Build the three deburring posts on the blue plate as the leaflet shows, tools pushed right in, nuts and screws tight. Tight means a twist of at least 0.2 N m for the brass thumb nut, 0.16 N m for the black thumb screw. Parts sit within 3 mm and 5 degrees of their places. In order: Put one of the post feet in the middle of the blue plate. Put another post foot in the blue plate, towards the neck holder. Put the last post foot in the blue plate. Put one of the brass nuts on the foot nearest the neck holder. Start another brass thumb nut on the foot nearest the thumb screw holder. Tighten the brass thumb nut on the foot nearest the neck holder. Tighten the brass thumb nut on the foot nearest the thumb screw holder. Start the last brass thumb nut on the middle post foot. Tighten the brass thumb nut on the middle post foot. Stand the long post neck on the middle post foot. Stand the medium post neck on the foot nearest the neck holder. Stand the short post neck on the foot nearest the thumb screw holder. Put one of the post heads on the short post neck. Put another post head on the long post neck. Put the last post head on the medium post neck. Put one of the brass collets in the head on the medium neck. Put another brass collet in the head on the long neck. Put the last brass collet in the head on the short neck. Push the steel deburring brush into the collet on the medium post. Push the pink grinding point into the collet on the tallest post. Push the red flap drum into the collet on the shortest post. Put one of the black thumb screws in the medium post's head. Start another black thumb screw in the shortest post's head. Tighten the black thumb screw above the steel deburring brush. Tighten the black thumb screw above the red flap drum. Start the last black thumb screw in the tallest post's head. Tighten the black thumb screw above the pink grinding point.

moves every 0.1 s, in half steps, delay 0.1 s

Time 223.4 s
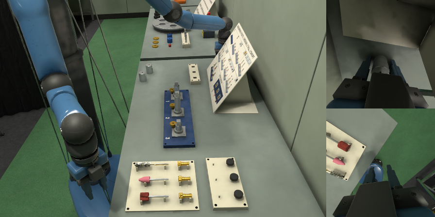C534 R441652379500600500428500431036e403604448 L574670610500600500400500507040e503585584

L500500500500500500490
L500492502500500500490
L500482502500500500490
L488478503
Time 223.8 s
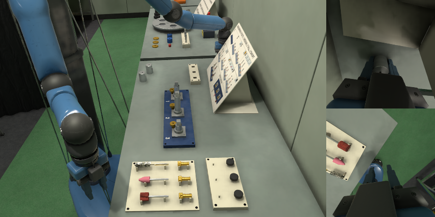C534 R441652379500600500428500431036e403604448 L574669610500600500400500507039e503585583

L469484508
L443490513
L420494518
L412498519
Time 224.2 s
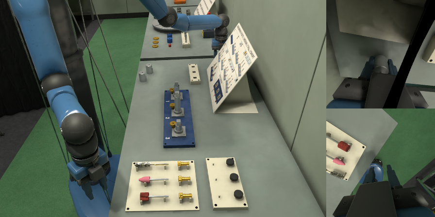C534 R441652378500600500428500431036e403604448 L565666612500600500400500507038e490594581

L417496512
L433490494500502502500
L454480467
L472470439500504500500
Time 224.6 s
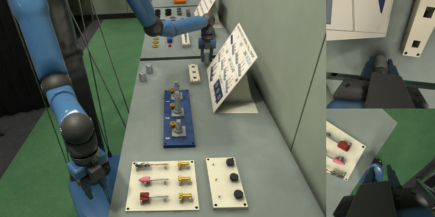C534 R441652379500600500428500431036e403604448 L549664613500600500400500508038e476601577

L482462418500504500500
L484464405500504502500
L484474399500506502500
L483484395498506500500
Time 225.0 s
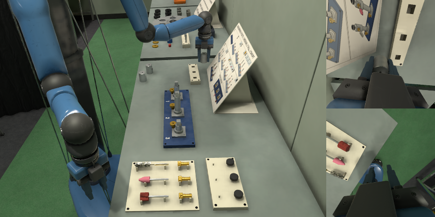C534 R441652378500600500428500431036e403604448 L544657594500600501401500511038e467605569

L483494395498504500500
L483498395498504500500
L485500395498504500500
L485500395498506500500
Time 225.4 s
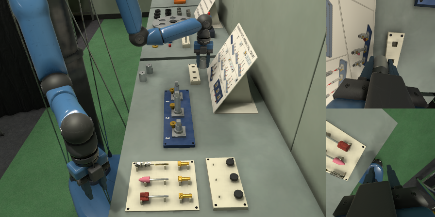C534 R441652379500600500428500431036e403604448 L540656569500600500401500515038e461606564

L483500393500506500500
L483500393500504500500
L483500393498504500500
L483500397498506500500
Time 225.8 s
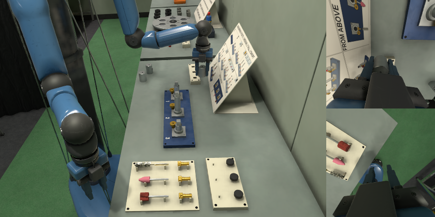C534 R441652378500600500428500431036e403604448 L537656548500600501402500518038e458607561

L486500403
L490500421498504500500
L493500442
L494500466
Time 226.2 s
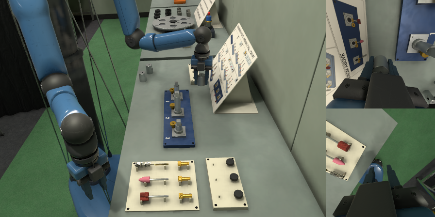C534 R441652378500600500428500431036e403604448 L533656529500600500402500522038e459606558

hold
L500498498
hold
hold
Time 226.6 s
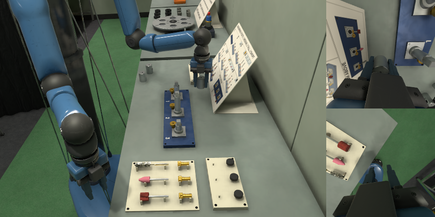C534 R441652379500600500428500431036e403604448 L533656527500600500402500522038e460606557

B500498502
B499493510
B498486521
L498498498 B498478532
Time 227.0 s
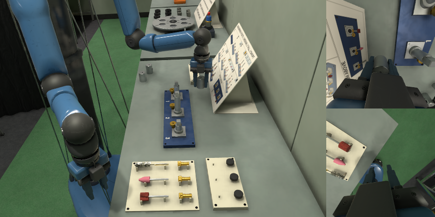C534 R443652378500600500429500429036e404604446 L532656528500600500402500520038e457606557

B498470542
B497464551
B496459559
B497454566
